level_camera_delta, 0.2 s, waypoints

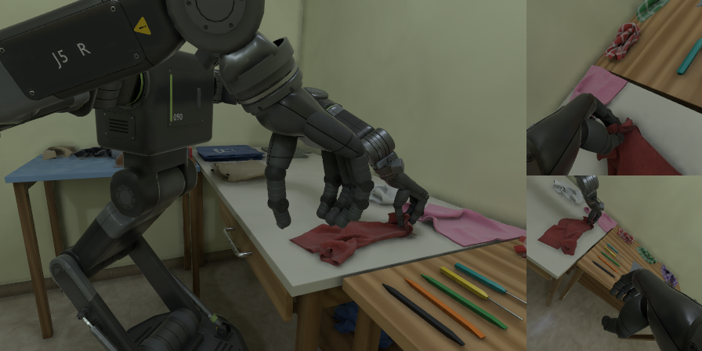R 53 127 313, 0 100 0, 91 0 40, 40, tips 15 20 124, 21 74 125, 4 74 126, -13 75 122, -28 77 109. L 387 309 718, 0 100 0, -100 0 2, 2, tips 15 -33 125, 22 -50 126, 6 -50 126, -13 -47 122, -28 -88 110. Base. Camera 1139, 1 26 96, 100 -4 0

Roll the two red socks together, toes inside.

R500500500500500500501t500500501i500501500m501501500r500500500l500500500 L510500509499498500498t504464483i496520490m499510495r500500500l501500500 B500500500
